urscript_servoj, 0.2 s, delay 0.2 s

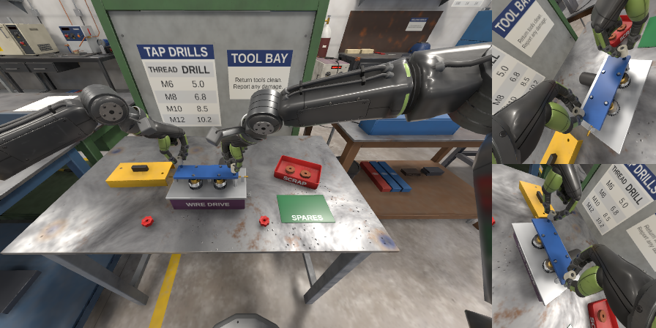R joints 126 17 -116 101 93 -45 52, 484 37 997, 0 0 -100, 82 58 0, 12, tips 15 31 124, 23 59 125, 7 58 126, -10 43 56, -22 42 51. L joints 99 57 -84 102 90 -66 12, 520 213 999, 1 -1 -100, -82 57 -1, 12, tips 15 -31 124, 24 -58 126, 6 -57 126, -10 -42 56, -22 -41 51. Torso joints 340. Base. Head 0 40. Camera 108 2 1318, 76 0 -64, 0 -100 0
servoj([2.1962, 0.3047, -2.0260, 1.7653, 1.6151, -0.7798, 0.9014]) # right
rq_move(223) # right
set_thumb([0.015, 0.031, 0.124]) # right
set_index([0.023, 0.059, 0.125]) # right
set_middle([0.007, 0.058, 0.126]) # right
set_ring([-0.010, 0.043, 0.056]) # right
set_little([-0.022, 0.042, 0.051]) # right
servoj([1.7257, 0.9996, -1.4624, 1.7784, 1.5772, -1.1438, 0.2037]) # left
rq_move(224) # left
set_thumb([0.015, -0.031, 0.124]) # left
set_index([0.024, -0.058, 0.126]) # left
set_middle([0.006, -0.057, 0.126]) # left
set_ring([-0.010, -0.042, 0.056]) # left
set_little([-0.022, -0.041, 0.051]) # left
set_torso([0.340])
set_base([0.000, 0.000, 0.0000])
set_head([0.0002, 0.6983])

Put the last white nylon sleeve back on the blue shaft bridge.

servoj([2.1811, 0.3015, -2.0385, 1.7752, 1.5803, -0.7648, 0.9292]) # right
rq_move(255) # right
set_thumb([0.016, 0.044, 0.120]) # right
set_index([0.022, 0.053, 0.123]) # right
set_middle([0.006, 0.051, 0.123]) # right
set_little([-0.021, 0.041, 0.052]) # right
servoj([1.7040, 1.0058, -1.4683, 1.7885, 1.5604, -1.1225, 0.2070]) # left
rq_move(255) # left
set_thumb([0.016, -0.045, 0.120]) # left
set_index([0.023, -0.050, 0.123]) # left
set_middle([0.006, -0.050, 0.122]) # left
set_ring([-0.011, -0.042, 0.056]) # left
set_little([-0.021, -0.041, 0.051]) # left
set_base([0.000, 0.000, 0.0001])
